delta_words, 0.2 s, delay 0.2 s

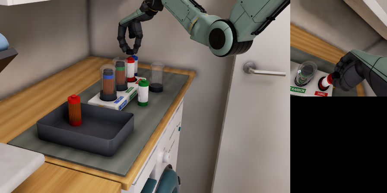R -47 293 1129, 0 100 0, -82 0 57, 23, tips 19 33 149, 31 75 150, 8 75 149, -14 51 67. Camera 474, 2 41 91, 100 -4 0

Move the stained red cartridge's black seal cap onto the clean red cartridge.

R left 1 down 6 close 15t503514497i498492498m500496499r500500500
